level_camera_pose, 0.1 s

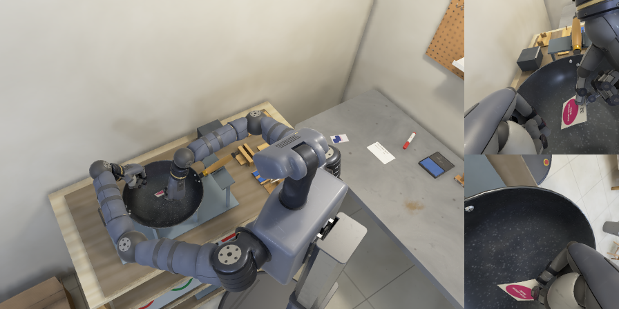R -231 1273 815, -66 70 26, 35 60 -71, 0, tips 15 40 124, 17 51 125, 6 45 62, -10 43 56, -22 41 51. L -321 1253 830, 23 97 -12, -48 0 -88, 0, tips 21 -44 80, 17 -48 124, 6 -44 74, -10 -40 66, -22 -39 60. Base. Camera 1478, 1 78 62, 100 -2 0
R442818454434570526535560429000t500500500i500500500m500500500r500500500l500500500 L420813458523597488452500412000t500500500i500500500m500500500r500500500l500500500 B500500500

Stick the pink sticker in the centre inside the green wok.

R442823454434570527535561429000t502512496i502489496 L422819459523597488452500412000i500501500l500500501
